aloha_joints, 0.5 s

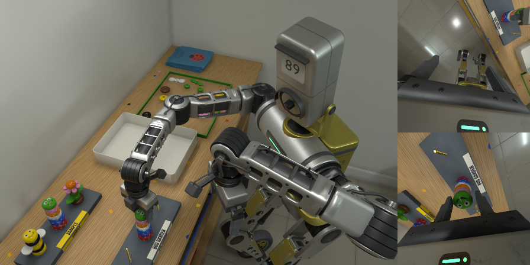R joints 91 10 -90 63 -90 91 -160, 534 -31 152, 0 0 -100, -55 83 0, 52. L joints 152 40 -119 101 136 -97 52, 358 186 400, 0 0 -100, 0 -100 0, 110. Torso joints 357. Base. Camera 563 589 1069, -24 -69 -69, -95 33 1
[2.649, 0.700, -2.081, 1.764, 2.373, -1.701, 0.904, 1.00, 1.587, 0.166, -1.563, 1.105, -1.563, 1.582, -2.791, 0.47, 0.357, 0.000, 0.000, 0.000]

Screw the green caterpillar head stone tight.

[2.651, 0.702, -2.081, 1.765, 2.373, -1.702, 0.904, 1.00, 1.587, 0.166, -1.563, 1.106, -1.563, 1.583, -2.854, 0.27, 0.357, 0.000, 0.000, 0.000]
